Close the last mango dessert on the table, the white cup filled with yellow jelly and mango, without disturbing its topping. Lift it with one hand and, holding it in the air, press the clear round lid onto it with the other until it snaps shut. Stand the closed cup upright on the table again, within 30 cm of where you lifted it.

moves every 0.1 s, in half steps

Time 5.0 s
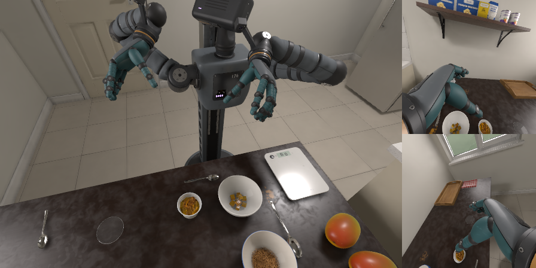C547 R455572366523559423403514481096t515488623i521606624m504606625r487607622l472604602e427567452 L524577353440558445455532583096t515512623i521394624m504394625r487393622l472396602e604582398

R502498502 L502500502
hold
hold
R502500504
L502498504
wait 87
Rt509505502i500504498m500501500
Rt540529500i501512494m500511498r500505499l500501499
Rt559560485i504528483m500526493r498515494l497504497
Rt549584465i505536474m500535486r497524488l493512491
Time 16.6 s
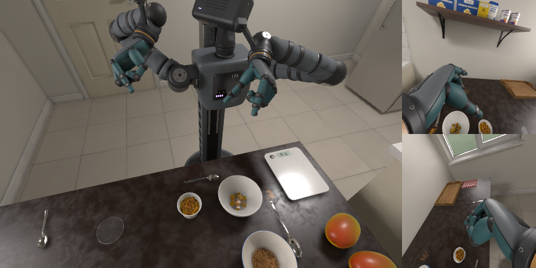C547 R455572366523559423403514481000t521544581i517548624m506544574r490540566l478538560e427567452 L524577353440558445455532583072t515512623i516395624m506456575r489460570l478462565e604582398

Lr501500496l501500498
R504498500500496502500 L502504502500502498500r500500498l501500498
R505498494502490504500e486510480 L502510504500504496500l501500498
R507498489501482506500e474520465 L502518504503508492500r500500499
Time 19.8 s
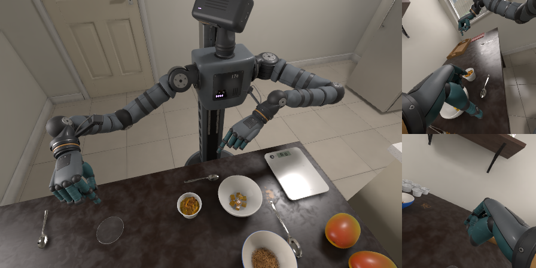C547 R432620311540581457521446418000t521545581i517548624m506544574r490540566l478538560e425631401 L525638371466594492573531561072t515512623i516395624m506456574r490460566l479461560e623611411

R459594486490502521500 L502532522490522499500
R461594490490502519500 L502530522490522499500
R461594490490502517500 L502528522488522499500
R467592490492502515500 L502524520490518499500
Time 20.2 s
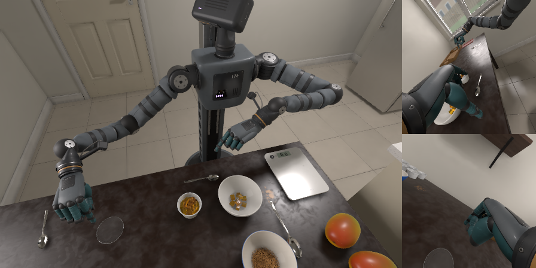C547 R422641307528582450527443422000t521545581i517548624m506544574r490540566l478538560e429639402 L525645376466594490582535545072t515512623i516395624m506456574r490460566l479461560e624614414

R475590493495502514500 L502522518492516501500
R484582498495502510500 L503518514492514501500
R492568501 L503516512494512499500
R498552502 L501514510496510500500
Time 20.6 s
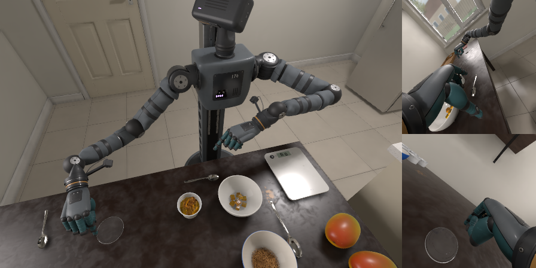C547 R417660306522582447530442424000t521545581i517548624m506544574r490540566l478538560e433644402 L526649379465593489587537534072t515512623i516395624m506456574r490460566l479461560e625616416

R502536500500500502500 L501510508496506500500
R502520502
L500500504498502500500
R502500502 L500500504
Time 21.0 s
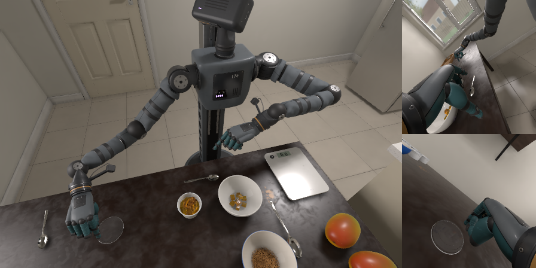C547 R417665305521582447530443424000t521545581i517548624m506544574r490540566l478538560e434646402 L526650379465593488588537530072t515512623i516395624m506456574r490460566l479461560e625617417

hold
hold
hold
R502496504
R503494506 L502498504
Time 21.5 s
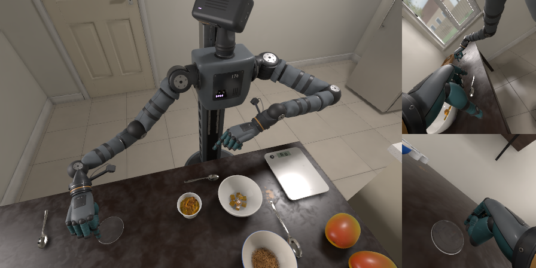C547 R417665306521582447531443424000t521545581i517548624m506544574r490540566l478538560e434646402 L525651380465593488588537530072t515512623i516395624m506456574r490460566l479461560e625617417

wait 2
L502500502
hold
L502500502
R502502502
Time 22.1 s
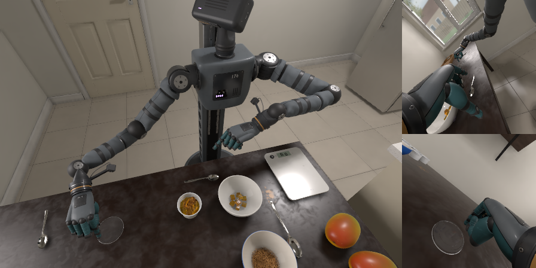C547 R418665306521582447531443424000t521545581i517548624m506544574r490540566l478538560e434646402 L526650380465593488588537530072t515512623i516395624m506456574r490460566l479461560e626617417

R502506502
R502510502
R502508502
R502508502
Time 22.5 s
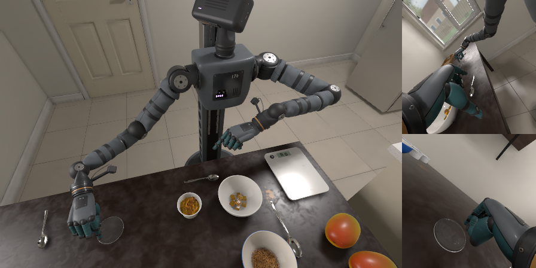C547 R418667306521582447531443424000t521545581i517548624m506544574r490540566l478538560e434646402 L526650380465593488588537530072t515512623i516395624m506456574r490460566l479461560e626617417

R502508504
R502508504
R502508502
R502508502
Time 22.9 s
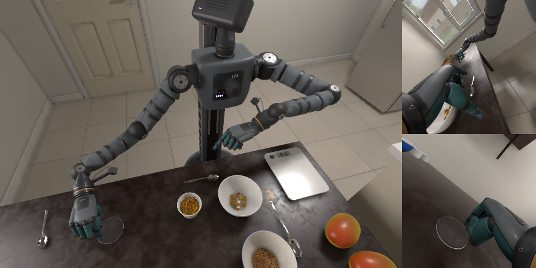C547 R418670306521582447531443424000t521545581i517548624m506544574r490540566l478538560e435647402 L526650380465593488588537530072t515512623i516395624m506456574r490460566l479461560e626617417

R502508502
R502508502
R502508502
R502508502
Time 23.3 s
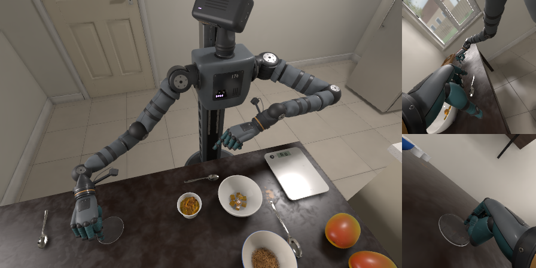C547 R418672306521582447531443424000t521545581i517548625m506544574r490540566l478538560e435647401 L526650380465593488588537530072t515512623i516395624m506456574r490460566l479461560e626617417

R502506502
R502508502
R502510502
R502498502500500500500
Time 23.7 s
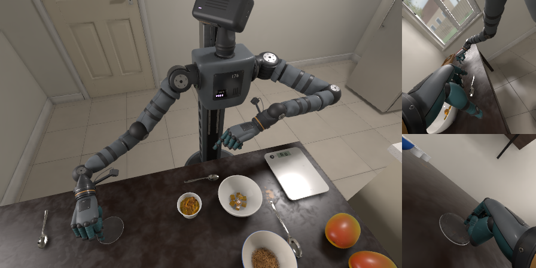C547 R418672306521582446530442424000t521545581i517549625m506544574r490540566l478538560e436647401 L526650380465593488588537530072t515512623i516395624m506456574r490460566l479461560e626617417

hold
hold
hold
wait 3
R504502504i500499500
